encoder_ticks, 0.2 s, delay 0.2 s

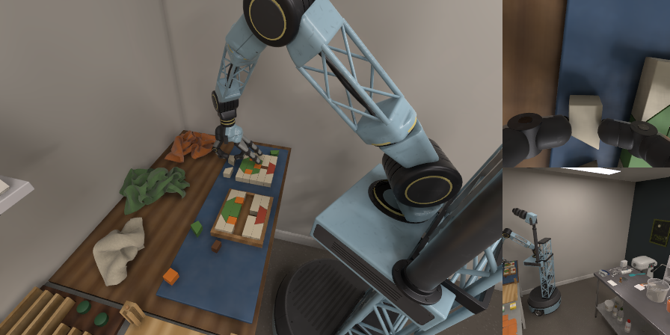R joints -39 45 -35 107 33 42 124, 675 121 37, -5 -5 -100, -75 -66 7, 22, tips 0 -25 158, 30 124 157, 0 20 161, -30 124 157. Torso joints 514. Camera 16 606 687, 56 -51 -65, -66 -75 3
1608,2562,1648,3264,2429,2528,3456,22,0,-25,158,30,124,157,0,20,161,-30,124,157,514

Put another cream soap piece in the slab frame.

1609,2563,1649,3264,2429,2528,3456,7,0,-24,157,30,113,166,0,16,159,-30,112,167,514
